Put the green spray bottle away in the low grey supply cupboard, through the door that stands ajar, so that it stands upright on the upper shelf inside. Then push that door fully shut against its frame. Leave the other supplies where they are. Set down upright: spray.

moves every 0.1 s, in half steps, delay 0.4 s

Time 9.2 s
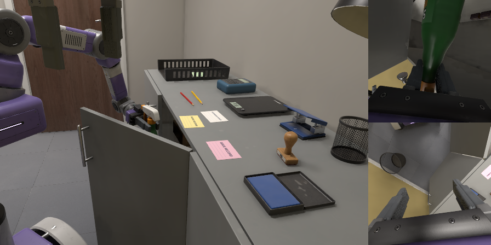C523 R467520347500600500549500587094e392460341 L475614489569518430571500570030e421534499

L586530496500466500500
L578526499500470500500
L571522502500474500500
L559520501500480500500
L546520499500486500500
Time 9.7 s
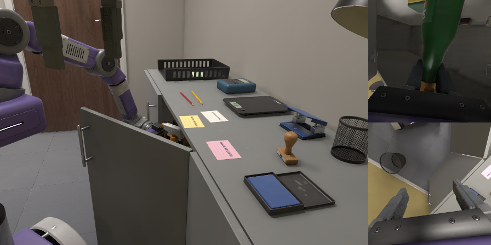C523 R467520347500600500549500587094e392460342 L499628484585518451550500586030e425549491

L528524499500492500500
L510526503
L500522504
L498514502
hold
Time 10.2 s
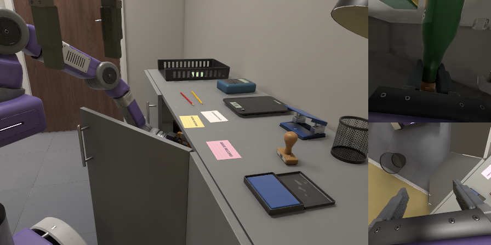C523 R467521347500600500549500587094e392460342 L515635484593518467534499594030e429559482

L500500500
L500500502
hold
L500500500500500500500
L500500500500500500540
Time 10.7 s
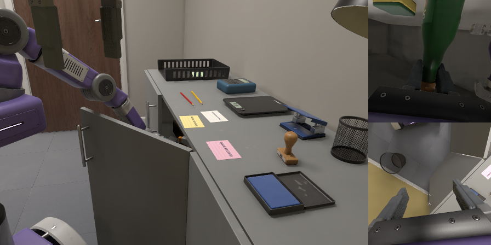C523 R467520347500600500549500587094e392460342 L515640484593518468533499594030e427568476

L500500500500500500540
L498500500500500500540
L498500500500500500540
L500502500500500500540
L500502500500500500540
L500502498500500500529
hold
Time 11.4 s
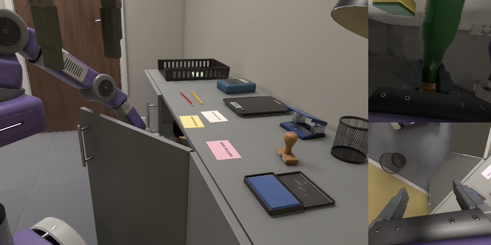C523 R467521347500600500549500587094e392460342 L515640484593518468533500594037e426568476

hold
L500500500
R500502502500500500460 L498498500
R496516519500500500460 L483488506
R492532537500500500460 L465478512498502500500
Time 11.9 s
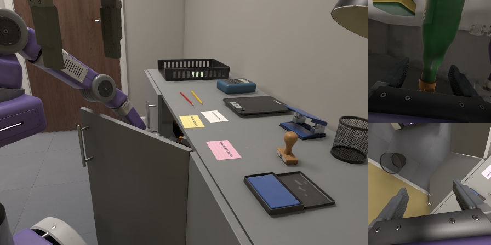C523 R467520347500600500549500587094e392460342 L515640484593518468533500594091e426568475

R488544554 L452466516498504500500
R485552562500500500460 L439460515496508500500
R482560571500500500460 L430450518494510503500e490428554
R481566577500500498460 L422446519494512503500
R481568579502500498460 L422440519494514503500
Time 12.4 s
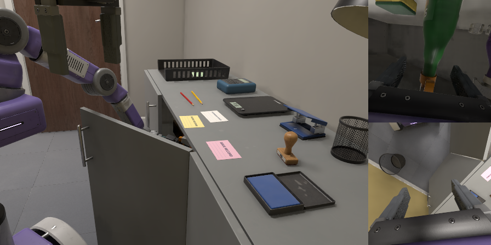C523 R466524350500600500549500587081e392459343 L511638485593518467533500594094e426563481

R481570577502500500470 L421436517492514503500
R481568577 L423432517494514501500
R479568577 L426430519494512501500
R477568577502500498500 L430426520496510500500
R477570577504498498500 L436422520496508500500
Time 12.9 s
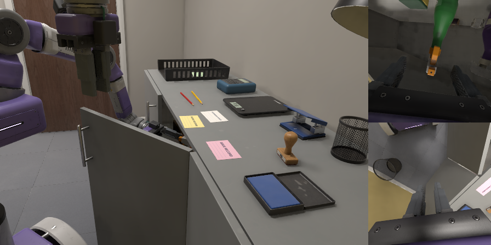C523 R462540370501600500550500587015e392459350 L493624490589519459541505591094e423543495

R477568579506498497500 L442418519
R477568581508500497500 L448416522
R477566581512500497500 L454418524
R475566581514498496500 L462422523
R478564583516498496500 L470428522
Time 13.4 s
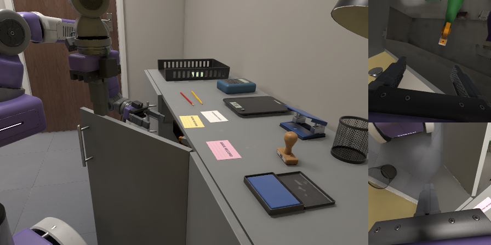C523 R456559390501600501549498587000e397463361 L474605495585518451549509587094e416523503

R478562585518498496500 L476434519
R480558585520498496500 L480442518e495454491
R483556581520498496500 L486450516
R489550574518498496500 L493470507
R492544567516498496500 L496490502502500500500
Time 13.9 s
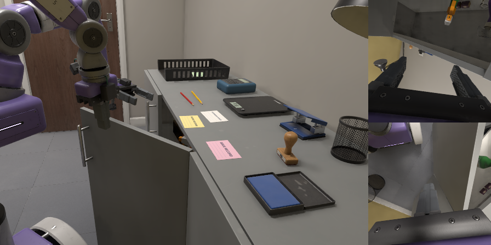C523 R450577412504599511548488587000e401471372 L462584501585518450549510587094e411504504

R495536561516500496500
R498532553512500497500
R505526544508500497500
R508520535506500499500
R507512521504500500500
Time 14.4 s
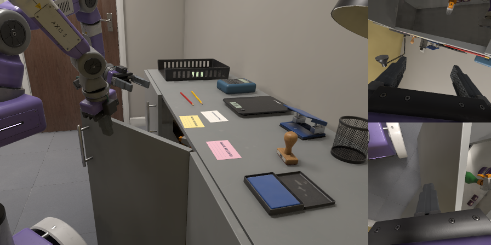C523 R446591433507596527546473585000e406481379 L459574504585518450549509587094e409495502

hold
hold
hold
R507500509502500500500
R515500520504500498500
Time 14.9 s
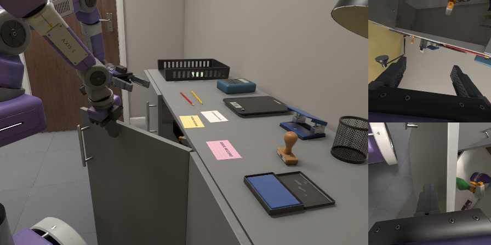C523 R447598444508594534545466582000e408489384 L459574504585518450549509587094e409495502

R522500530507502495500
R529500539511504493500
R537500544513504490500
R542500545515504488500
R548498547514506486500
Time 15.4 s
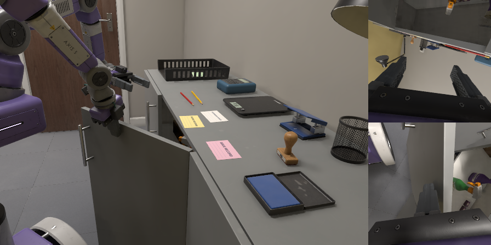C523 R448598446510593536545464582000e408491384 L459574504585518450549509587094e409495502

R552498548514508486500
R554498546514506484500
R551500540514506484500
R548502531512506484500
R545500527511506487500
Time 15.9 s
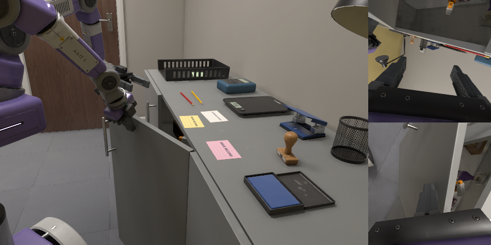C523 R459598458520586546545450574000e410498387 L459574504585518450549509587094e409495502

R543500523509506487500
R541500519507506487500
R536500516507504489500
R532500514505504491500
R527500511505504491500
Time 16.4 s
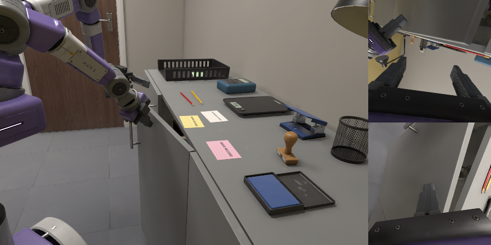C523 R473598468534577554541436565000e410509391 L459574504585518450549509587094e409495502

R523500509503502492500
R519500506503502494500
R515500506502502496500
R506500503502502498500
R502500502
